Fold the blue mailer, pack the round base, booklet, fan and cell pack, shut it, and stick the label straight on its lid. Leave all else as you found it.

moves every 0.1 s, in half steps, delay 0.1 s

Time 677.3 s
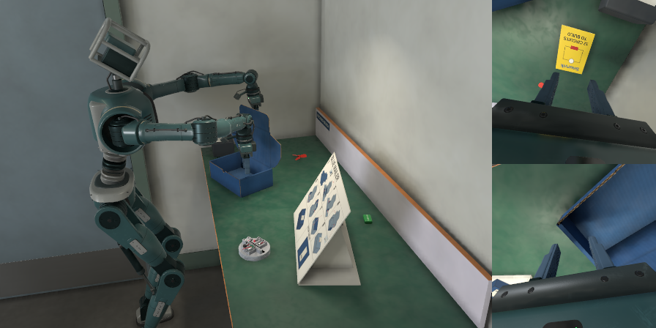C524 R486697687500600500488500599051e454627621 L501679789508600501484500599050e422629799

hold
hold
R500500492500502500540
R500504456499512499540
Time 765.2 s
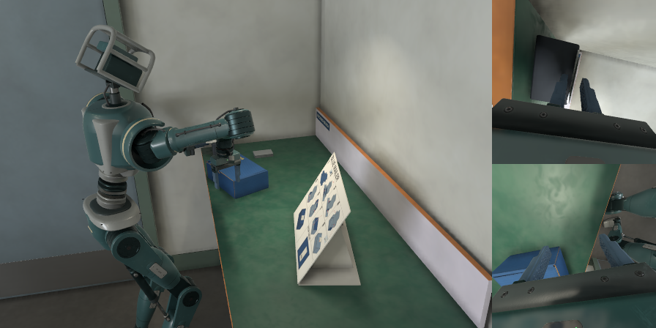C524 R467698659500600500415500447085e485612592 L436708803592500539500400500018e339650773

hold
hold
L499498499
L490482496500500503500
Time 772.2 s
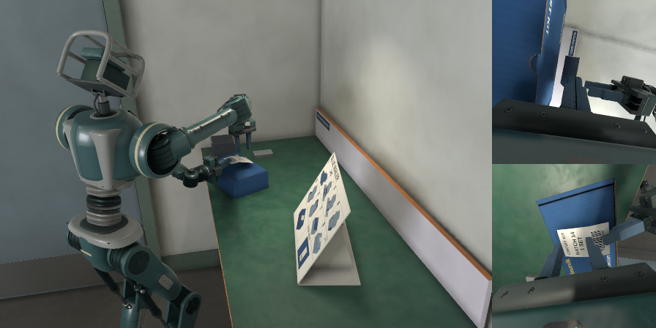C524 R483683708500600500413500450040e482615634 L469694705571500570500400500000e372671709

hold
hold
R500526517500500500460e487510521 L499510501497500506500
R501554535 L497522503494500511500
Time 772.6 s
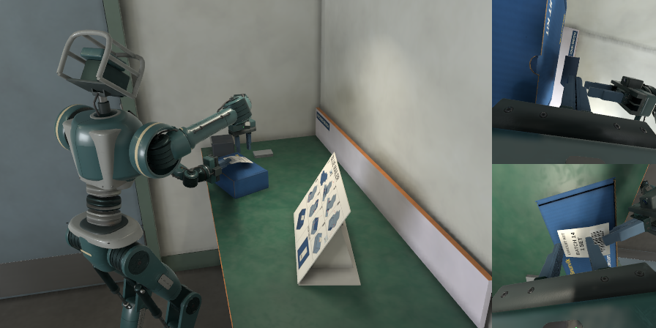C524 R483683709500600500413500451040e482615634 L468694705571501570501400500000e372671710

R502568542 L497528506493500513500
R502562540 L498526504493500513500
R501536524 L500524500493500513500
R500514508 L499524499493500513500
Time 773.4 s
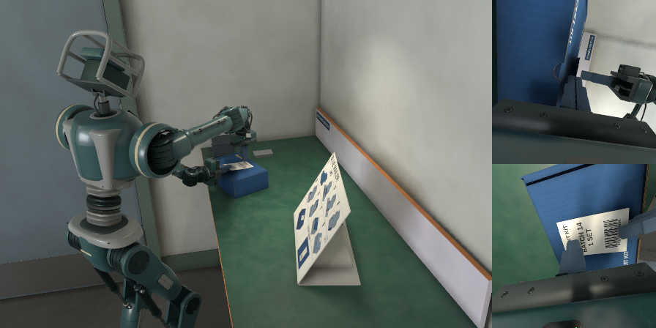C524 R484700717500600500413500451000e476627644 L468703706570517569515402509000e371672710

R500528500
R500526500 L500500500500500500514
R500514500 L499496499
R500510500 L499492499
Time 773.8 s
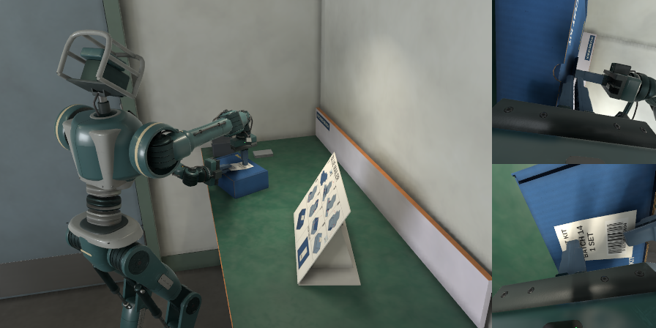C524 R484704717500600501413500451000e475630645 L468702706570517569515401509009e371672710

hold
L494498497
L479498490
L465498481e487500510
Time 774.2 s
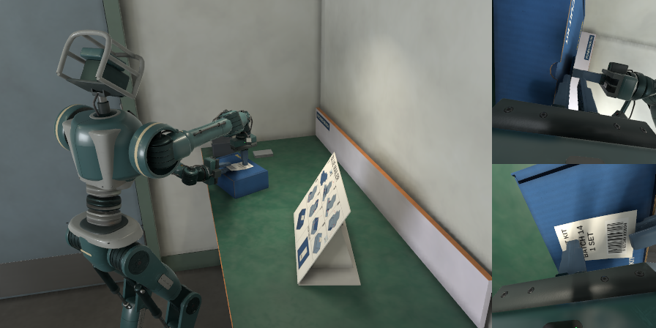C524 R484704717500600501413500451000e475630645 L467701705570517569515401509014e370672710

L457498475
L457496475
L455498476
R496506498497500500530 L460498478
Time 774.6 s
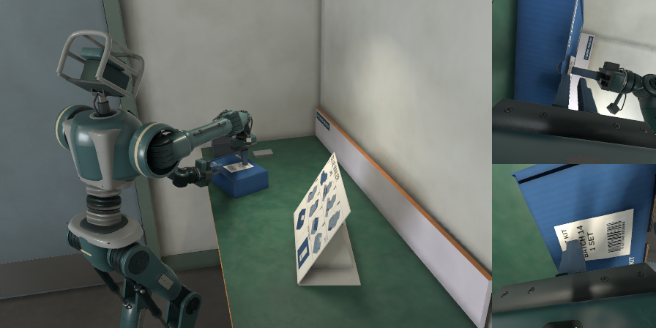C524 R484704717500600501413500451000e475630645 L457700700570517569515402509014e367672712

R480492488 L473498487
R462478478500500500500e520462478
R447476470e522454474
R440490466e516464479
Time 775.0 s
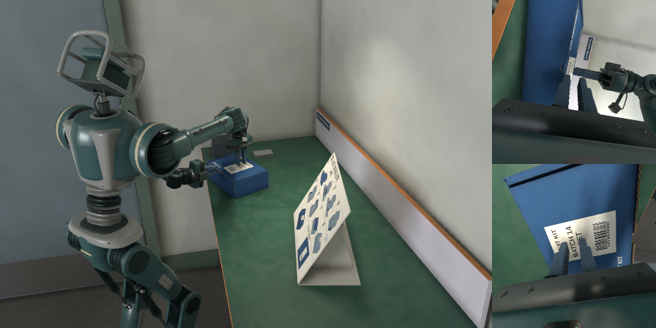C524 R478702714500600500413500451024e477626643 L453700698570517569515402509014e364674713

R462508478e509490489
R486520491e503506497
R499524499
R500522500
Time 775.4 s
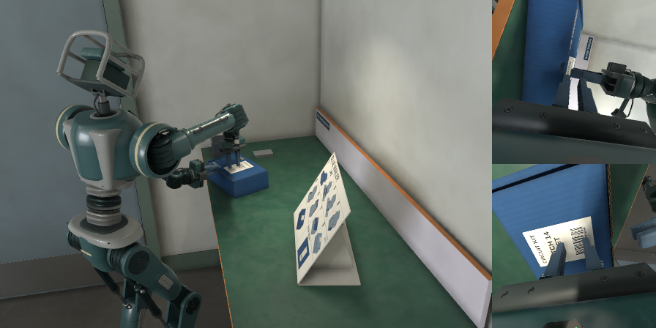C524 R471704710500600500413500451030e479623640 L453700698570517569515402509014e364674713

R500514500
hold
hold
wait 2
R500472497499500501540 L478486532500500500540
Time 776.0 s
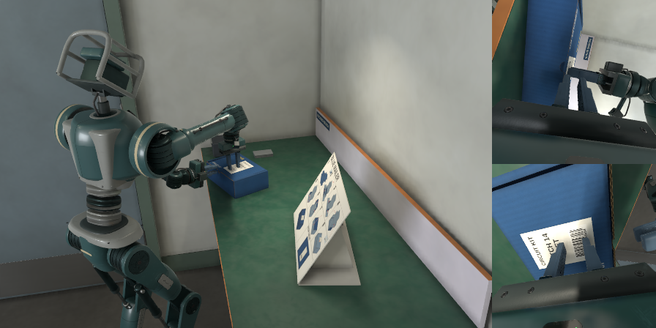C524 R471705710501600500413501451030e479624640 L453700698570517569515401509014e364674713

R502436490499500501540 L455472563500500500540e446466554
R501420469500500500540 L441464578500500500540e432456562
R499432443500500500540 L447466569500500500540e432460551
R502442426500500500540 L468478544501500501540
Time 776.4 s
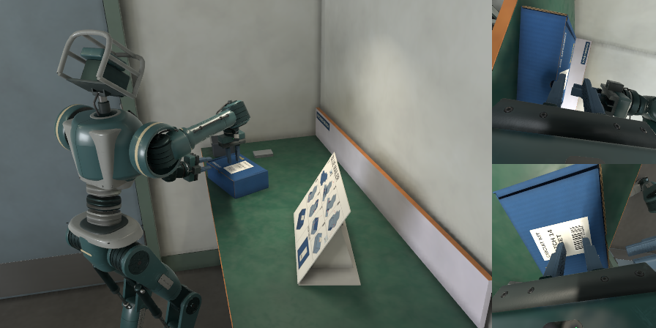C524 R471694707500600500413500451034e482617636 L445695708570517569515402509034e355668722

R502450421499500501537e532454426 L490494515500500500537
R501452417e527458421 L499500501
R501456422e522468427
R500474453
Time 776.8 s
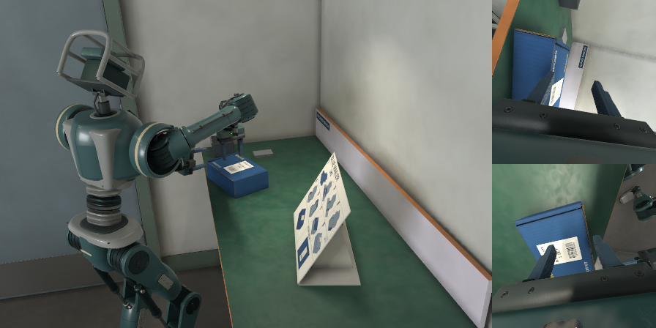C524 R472683691500600500413501451070e488608620 L441692714570517569515402509070e349665726

R500492483
hold
R500500500500500500500
hold
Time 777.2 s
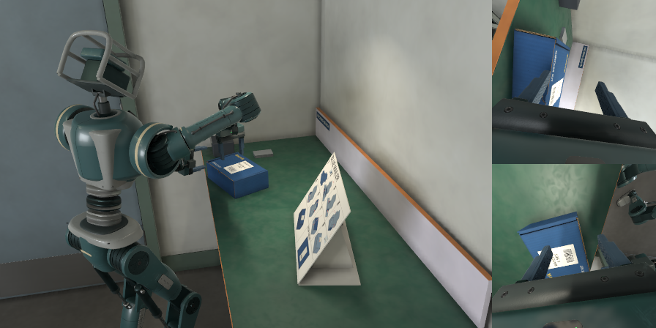C524 R472679685500600500413500451080e490606614 L441692714570517569515402509080e349665726

hold
hold
hold
hold
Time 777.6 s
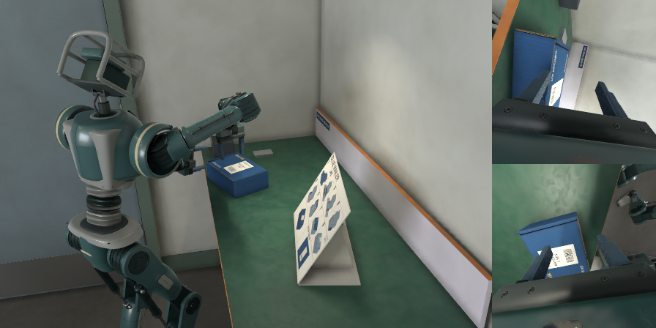C524 R472679685500600500413500451080e490605614 L441692714570517569515402509080e349665726

hold
hold
hold
hold
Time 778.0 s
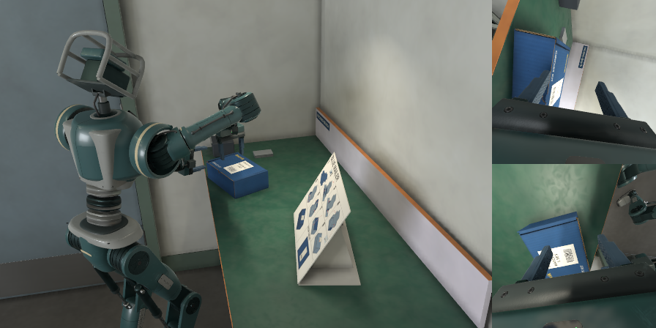C524 R472679685500600500413500451080e490605614 L441692714570517569515402509080e349665726

done
